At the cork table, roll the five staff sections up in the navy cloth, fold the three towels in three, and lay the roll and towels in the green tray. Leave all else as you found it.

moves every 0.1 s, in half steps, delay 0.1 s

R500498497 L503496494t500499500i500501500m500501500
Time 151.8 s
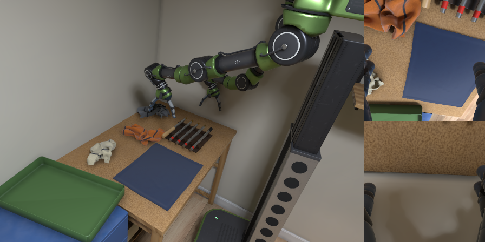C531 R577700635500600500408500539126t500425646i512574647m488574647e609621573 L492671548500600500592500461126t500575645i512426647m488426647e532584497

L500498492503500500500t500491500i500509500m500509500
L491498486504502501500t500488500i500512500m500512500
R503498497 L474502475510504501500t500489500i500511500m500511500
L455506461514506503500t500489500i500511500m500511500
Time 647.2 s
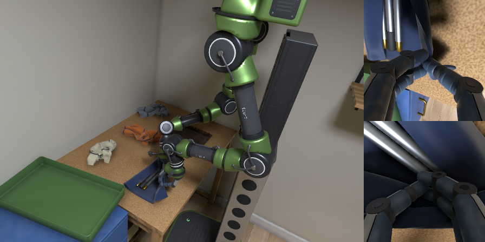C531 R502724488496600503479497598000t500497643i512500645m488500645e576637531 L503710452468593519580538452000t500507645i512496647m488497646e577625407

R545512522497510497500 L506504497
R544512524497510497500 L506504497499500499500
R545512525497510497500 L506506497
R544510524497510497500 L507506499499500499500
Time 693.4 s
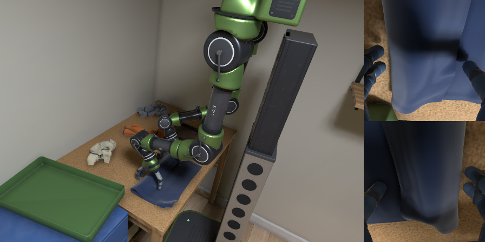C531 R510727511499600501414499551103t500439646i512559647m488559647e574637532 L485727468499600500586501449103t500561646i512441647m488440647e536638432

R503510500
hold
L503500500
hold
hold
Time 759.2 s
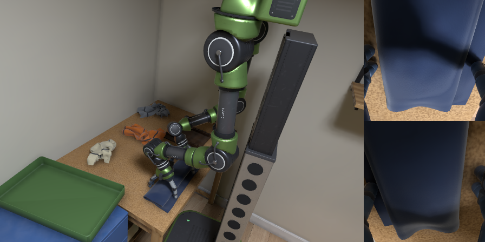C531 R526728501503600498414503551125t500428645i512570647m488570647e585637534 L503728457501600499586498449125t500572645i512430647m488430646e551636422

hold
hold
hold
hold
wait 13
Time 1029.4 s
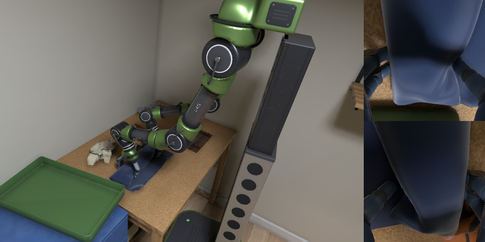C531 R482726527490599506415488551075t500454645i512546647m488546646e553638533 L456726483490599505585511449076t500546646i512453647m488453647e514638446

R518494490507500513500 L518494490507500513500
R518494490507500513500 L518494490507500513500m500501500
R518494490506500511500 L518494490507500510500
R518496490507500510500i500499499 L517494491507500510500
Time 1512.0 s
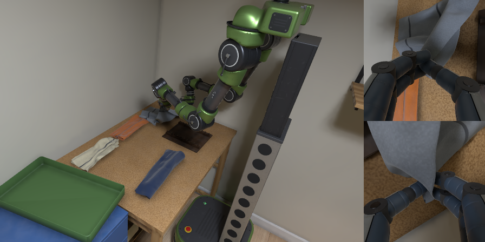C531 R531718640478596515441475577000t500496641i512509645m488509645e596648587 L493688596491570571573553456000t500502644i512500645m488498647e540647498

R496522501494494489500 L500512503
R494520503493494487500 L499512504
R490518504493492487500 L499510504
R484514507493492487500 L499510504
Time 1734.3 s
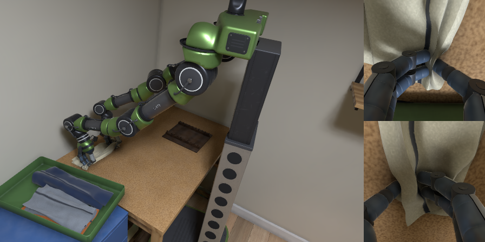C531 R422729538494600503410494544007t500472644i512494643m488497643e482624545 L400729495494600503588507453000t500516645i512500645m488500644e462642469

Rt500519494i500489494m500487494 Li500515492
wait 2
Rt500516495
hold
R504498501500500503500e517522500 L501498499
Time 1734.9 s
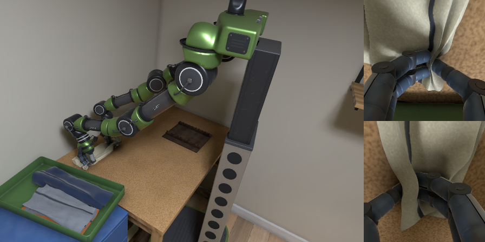C531 R422729538494600503410493544001t500475643i512493643m488494643e482624545 L400729495494600503588507453000t500516644i512500645m488501644e462642469

R504496501501500504500e535546501 L503496500503500506500
R506490500503500506500 L504490499507500516500
R508482500504500510500 L507484499513500527500
R508474500506500511500t500517495 L508476497513500530500
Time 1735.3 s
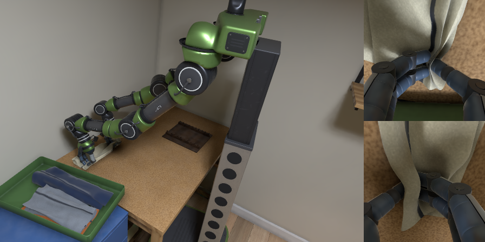C531 R422728538491600504411490544001t500475643i512494643m488494643e490634545 L400728495487599506587514453000t500515644i512500645m488501644e469647466

R511468500506500514500 L508470497513500527500
R507468499507500516500m500489494 L507468499511502523500
R506470500507500516500 L506470500510502518500t500479490
R504472501507500513500 L504474501507500516500
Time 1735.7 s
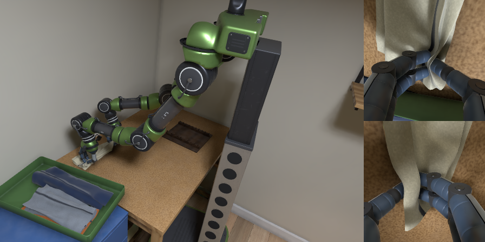C531 R423723538484598508412482543001t500476643i512494644m488494643e499642545 L400723495474596513584529454000t500515644i512499645m488501644e478653462

R504474501506500511500 L503476500506500511500
R504480501506500508500 L503480500504500510500
R506486500504500507500 L504486499
hold
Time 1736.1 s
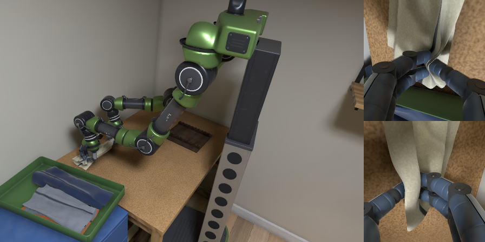C531 R423719538478597511413475542001t500476643i512494644m488494644e505647544 L400719495468593516582536455000t500514644i512500645m488501644e483656460

hold
Ri500489493
hold
hold
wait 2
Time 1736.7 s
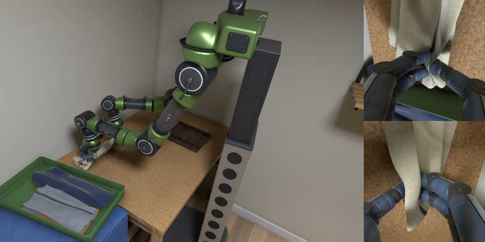C531 R423719538477597512413474542001t500476643i512494644m488494644e507648544 L400719495467593516582537455000t500514644i512500645m488501644e484657459

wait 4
L501502501499500499500
L501506501497500494500
L501514501493500487500
L501520501491500480500
L501526501490498479500
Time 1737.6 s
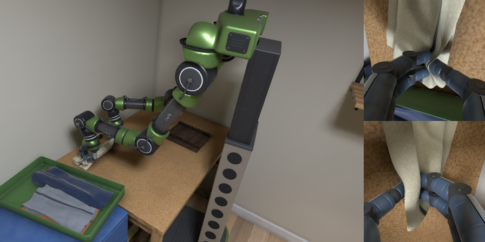C531 R423719538477597512413474542001t500476643i512494644m488494644e507648544 L400721495471595514583532455000t500514644i512500645m488501644e480655461

L501526501490498479500
L503520500491500483500
R504498501 L503512500493500487500
hold
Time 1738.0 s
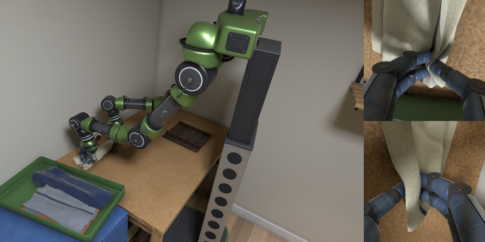C531 R423719538477597512413474542001t500476643i512494644m488494644e507648544 L401725495483598509587519454000t500514644i512500645m488501644e473650464

hold
hold
L503498500
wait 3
L503498500501500501500t500481491i500514492m500512494
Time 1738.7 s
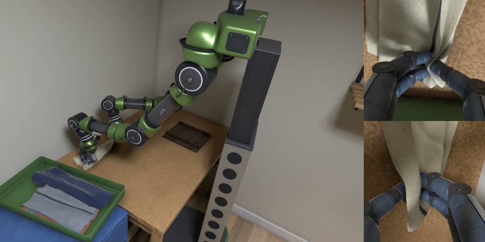C531 R423719538477597512413474542001t500476643i512494644m488494644e507648544 L401726495485599507587517454000t500514644i512500645m488501644e472649465

L503494500503500506500t500490495i500502497m500501498
L504492501t500509501i500481502m500480503
L504492501503500506500t500522502i500469502m500468503
L503492503503500506500t500525502i500471502m500471502
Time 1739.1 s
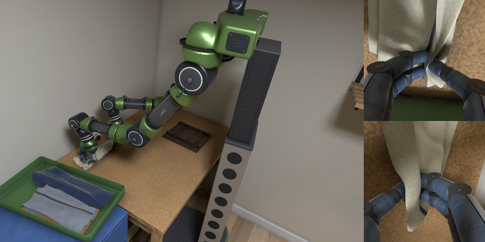C531 R423719538477597512413474542001t500476643i512494644m488494644e507648544 L401725495483598509587519454008t500517644i512492646m488491645e473650464

L503492503503500506500t500516501i500478500m500478500
L504492501503500506500t500506500m500489500
L504492501503500506500
L504492501503502506500i500498500
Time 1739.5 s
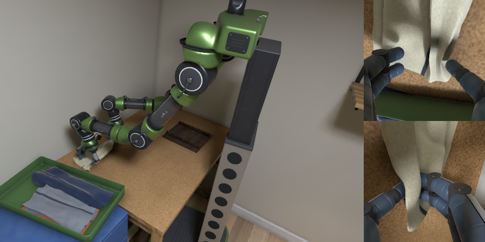C531 R423719538477597512413474542001t500476643i512494644m488494644e507648544 L401724495480597510586523454055t500537645i512465647m488465647e476652463

L503490503
L503494503500500503500
hold
hold
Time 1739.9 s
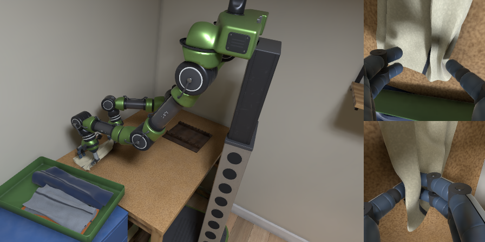C531 R423719538477597512413474542001t500476643i512494644m488494644e507648544 L401723496477597511585525454056t500537645i512464647m488464647e477653463

L503498503
hold
hold
L504498501
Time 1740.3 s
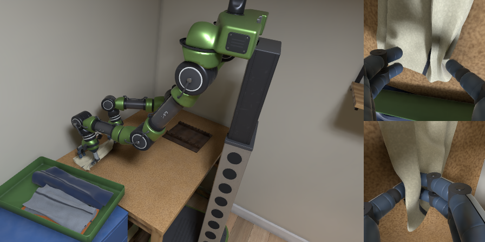C531 R423719538477597512413474542001t500476643i512494644m488494644e507648544 L401723496477597511585525454056t500537645i512464647m488464647e477653463

hold
L503498503
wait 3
L504500499t500496500i500504500m500504500
L506502497500500497500t500494499m500505499
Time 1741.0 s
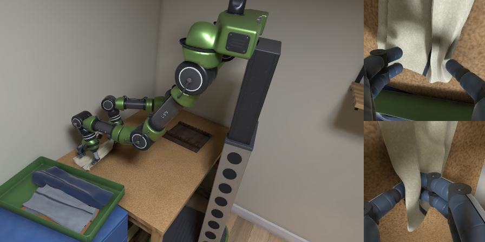C531 R423719538477597512413474542001t500476643i512494644m488494644e507648544 L401723497477597511585525454055t500536646i512465647m488465647e477653463

L508506494499500496500t500497500i500503500m500503500
L510510493497500492500t500493499i500506499m500506499
L510514493494500489500t500501500i500501500m500500501
L507518493493500487500m500499500
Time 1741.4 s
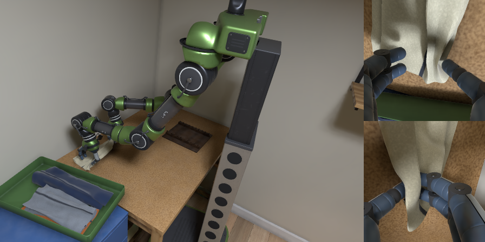C531 R423719538477597512413474542001t500476643i512494644m488494644e507648544 L402724496480598510586522454044t500530645i512469646m488470646e477653463

L503520497491500486500
L501518499493500484500
L503514500494500489500
L503508500496500493500
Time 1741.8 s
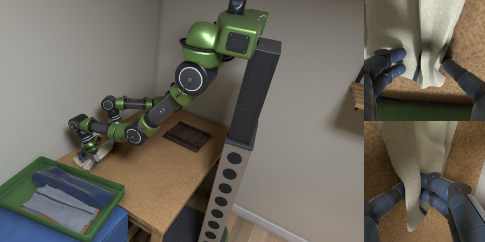C531 R423719538477597512413474542001t500476643i512494644m488494644e507648544 L403728495489599506588512453048t500533645i512469647m488468647e471649466

L504506499t500500501
L503506500499500499500
hold
hold
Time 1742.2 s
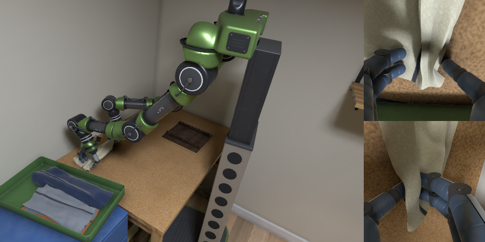C531 R423719538477597512413474542001t500476643i512494644m488494644e507648544 L403728495492600504588509453047t500532645i512469647m488468647e468646467

Lt500502501
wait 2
Lt500502501
hold
Lt500499501i500503500m500503500
L503506500t500496500i500505500m500505500
L500506500t500495500i500505500m500505500
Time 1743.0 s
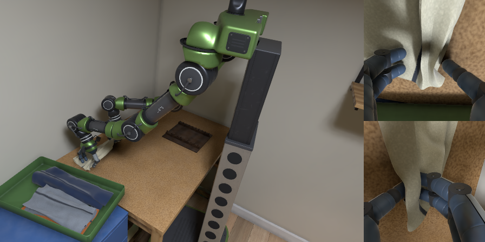C531 R423719538477597512413474542001t500476643i512494644m488494644e507648544 L403728495492600504588509453047t500532645i512469647m488468647e467646467

L499506501t500495500i500505500m500505500
L497506503t500495500i500505500m500505500
L496508504i500505500m500505500
L494508503t500499500i500505500m500505500
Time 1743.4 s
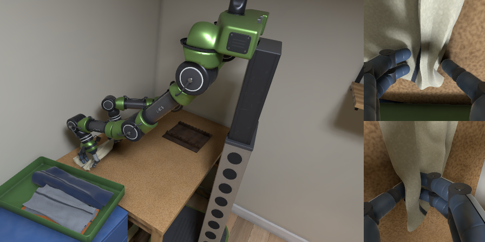C531 R424719538477597512413474542001t500476643i512494644m488494644e507648544 L403728495493600503588508453039t500531646i512475647m488474647e467645468

L493508504i500505500m500505500
L493508504t500499500i500505500m500505500
Lt500499500i500505500m500505500
L494508503t500499500i500505500m500505500
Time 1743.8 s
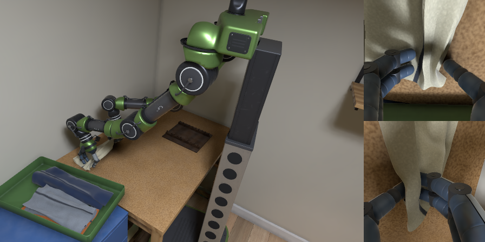C531 R423719538477597512413474542001t500476643i512494644m488494644e507648544 L402728495493600503588508453037t500534646i512481647m488480647e466644468

L494508503t500499500i500505500m500505500
L494508503t500499500i500505500m500505500
L496508504t500499500i500505500m500505500
L496508504t500499500i500505500m500505500
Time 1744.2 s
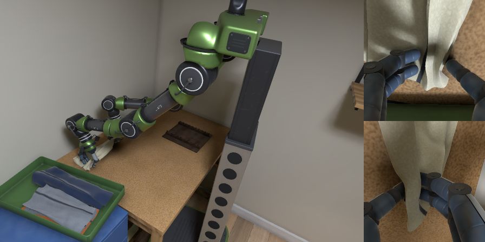C531 R423719538477597512413474542001t500476643i512494644m488494644e507648544 L402728496493600503588507453034t500538645i512487647m488486647e464643469

L496508504t500500501i500505500m500505500
L496508504i500505500m500505500
L497508503t500499500i500505500m500506500
L497508503t500499500i500506500m500506500
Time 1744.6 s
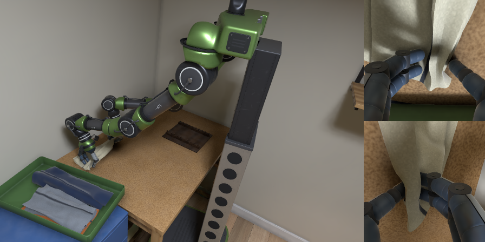C531 R423719538477597512413474542001t500476643i512494644m488494644e507648544 L401728496493600503588508453033t500541646i512492647m488491647e463642469

Lt500499500i500506500m500506500
Lt500498500i500502499m500502499
Lt500489500i500505497m500506497
Lt500480498i500510494m500512494
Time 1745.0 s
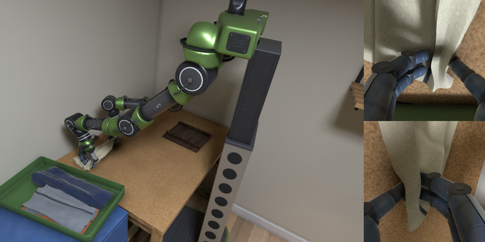C531 R423719538477597512413474542001t500476643i512494644m488494644e507648544 L400728497493600503588508453030t500544645i512498647m488496647e463642470

Lt500472494i500515491m500516491
Lt500474494i500513493m500513493
Lt500482495i500510496m500510496
hold
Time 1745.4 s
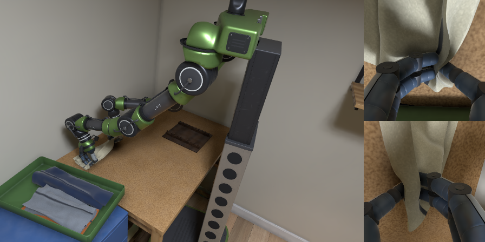C531 R423719538477597512413474542001t500476643i512494644m488494644e507648544 L400729497493600504588508453000t500525642i512509640m488509640e463642470

L503502500t500485496
hold
Lt500484495
hold
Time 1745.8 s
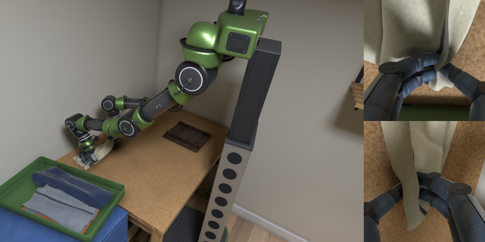C531 R423719538477597512413474542001t500476643i512494644m488494644e507648544 L400729497492600504588509453000t500525643i512509642m488510641e463642469

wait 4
L503500500503500503500
L503494500503500506500
L503486500507500513500
L503476500510500521500
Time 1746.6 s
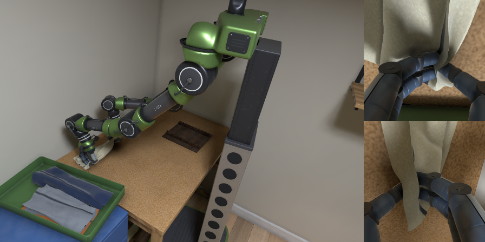C531 R423719538477597512413474542001t500476643i512494644m488494644e507648544 L400729497491599505588510453000t500524643i512509642m488510642e464643469

L504468499513500527500
L504462499513500527500
L504462499513500524500
L503466500510500518500
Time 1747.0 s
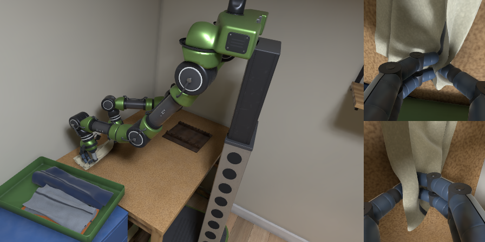C531 R423719538477597512413474542001t500476643i512494644m488494644e507648544 L400723497476596512585526455000t500523643i512509642m488509642e477653463

L501474501507500513500
L500482500504500510500
hold
hold
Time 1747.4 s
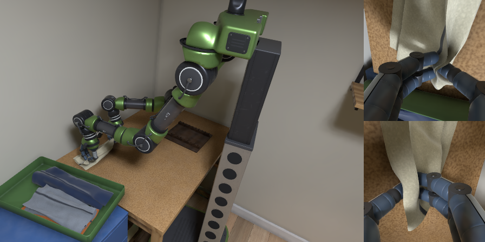C531 R423719538477597512413474542001t500476643i512494644m488494644e507648544 L399719497470594516583534456000t500523643i512509642m488509642e481655461

hold
hold
hold
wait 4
L501502501497500494500
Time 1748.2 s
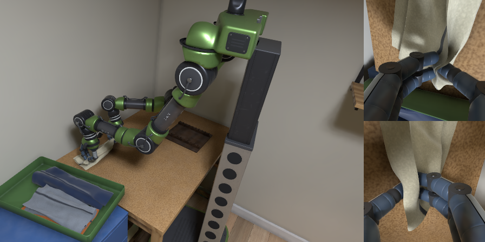C531 R423719538477597512413474542001t500476643i512494644m488494644e507648544 L399719497468593516582536456000t500523643i512509642m488509642e482655461

L503506503494500489500
L501508504493500487500
L500510503494500489500
L501510501496500490500
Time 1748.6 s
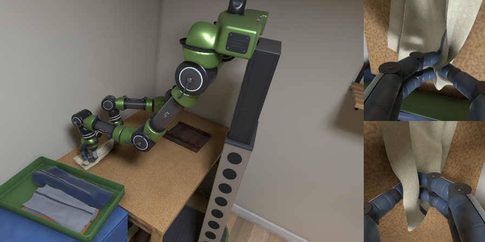C531 R423719538477597512413474542001t500476643i512494644m488494644e507648544 L399721497474596513585529455000t500523643i512509642m488509642e478653463

L501510501497500492500
hold
L501502501499500499500
hold
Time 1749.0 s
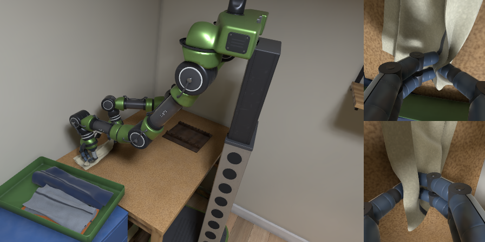C531 R423719538477597512413474542001t500476643i512494644m488494644e507648544 L399722497478597512586525455000t500523643i512509642m488509642e475651464

hold
L501502501499500499500i500507496
L501506501497500494500t500492498i500495500m500495500
L503506503496500493500t500504502i500473505m500476505
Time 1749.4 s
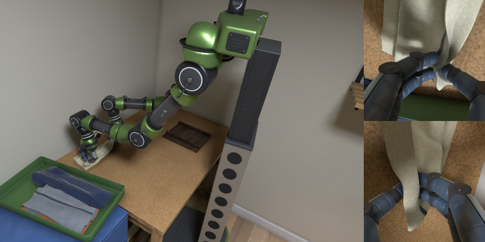C531 R423719538477597512413474542001t500476643i512494644m488494644e507648544 L399723497478597511586524454000t500523643i512509642m488509642e475651464

L503502503t500513503i500460505m500458505
L503498503499500496500t500516503
Li500476500m500475500
L503498500499500499500
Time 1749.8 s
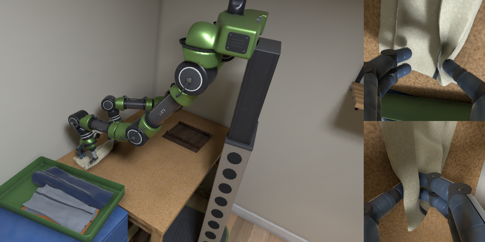C531 R423719538477597512413474542001t500476643i512494644m488494644e507648544 L399723498482598510586521454045t500534646i512472647m488472647e472650465

L501498501
L503498503i500498500m500498500
hold
hold
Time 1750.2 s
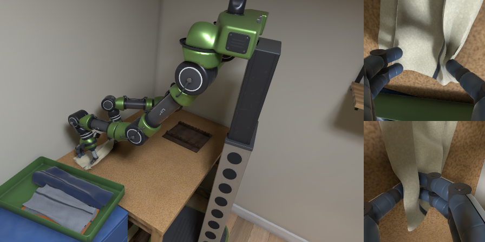C531 R423719538477597512413474542001t500476643i512494644m488494644e507648544 L399723498482598509586520454056t500537646i512464646m488464646e472649466

L503498503
hold
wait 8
L507500499
L510502496499500499500
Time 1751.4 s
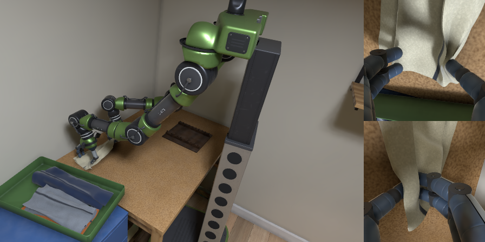C531 R423719538477597512413474542001t500476643i512494644m488494644e507648544 L399723498482598509586520454056t500537646i512464647m488464646e472649466

L517508491
L520512489499500496500
L518516490497500494500
L510518496496500490500
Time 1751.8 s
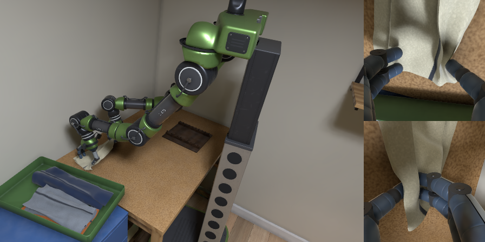C531 R423719538477597512413474542001t500476643i512494644m488494644e507648544 L402725497484598508587518454056t500537646i512464647m488464646e473650465

L504518499494500489500
L500516500494500489500
L500510500496500493500
L501508499497500494500
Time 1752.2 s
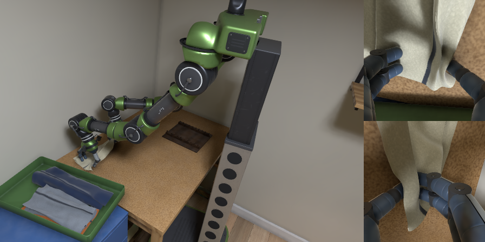C531 R423719538477597512413474542001t500476643i512494644m488494644e507648544 L403728497489599506588512453056t500537646i512464647m488464646e469647467

hold
hold
hold
hold
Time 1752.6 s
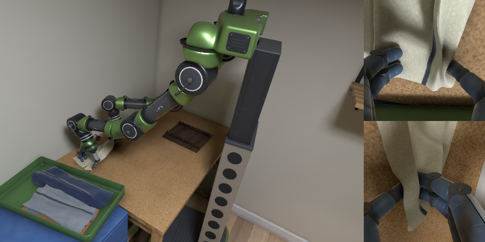C531 R423719538477597512413474542001t500476643i512494644m488494644e507648544 L402728497493600504588508453055t500536645i512464647m488464646e466645468

L500506500t500495500i500505500m500505500
L497506503
L493506504i500505500m500505500
L492506506i500505500m500505500
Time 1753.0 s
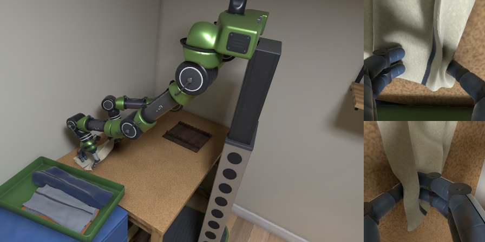C531 R424719538477597512413474542001t500476643i512494644m488494644e507648544 L402728497493600504588508453051t500536645i512468647m488468647e466644469

L489506506i500505500m500505500
L489506506t500499500i500505500m500505500
L489506506i500505500m500505500
L489506506t500499500i500505500m500505500
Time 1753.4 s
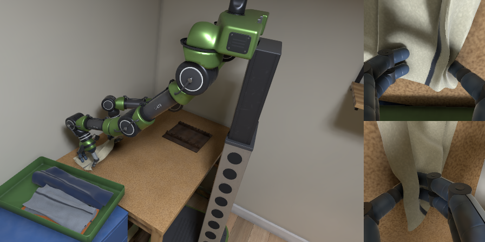C531 R423719538477597512413474542001t500476643i512494644m488494644e507648544 L401728497494600503588507453049t500539645i512473647m488473647e463642470

L490506507t500499500i500505500m500505500
L492506506t500499500i500505500m500505500
L492506506t500499500i500505500m500505500
L490506507t500499500i500505500m500505500
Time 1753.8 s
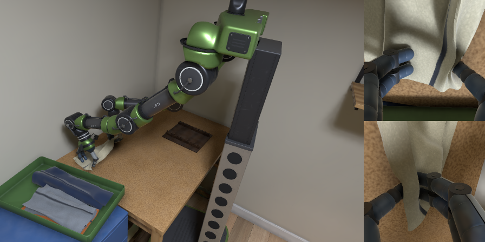C531 R423719538477597512413474542001t500476643i512494644m488494644e507648544 L400728498494600503588507453049t500545645i512479647m488479647e461640471

L490506507t500499501i500505500m500505500
L490506507t500498501i500505500m500505500
L492506506t500498501i500505500m500505500
L492506506t500498500i500505500m500505500
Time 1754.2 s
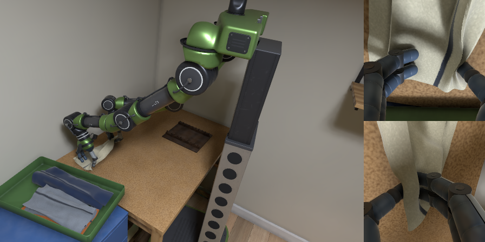C531 R423719538477597512413474542001t500476643i512494644m488494644e507648544 L398728499494600503588507453049t500551645i512485647m488485646e458637472

L490506507t500498500i500505500m500505500
L489506506t500498501i500505500m500505500
L490506507i500505500m500504500
L492504506t500497501i500505500m500504500
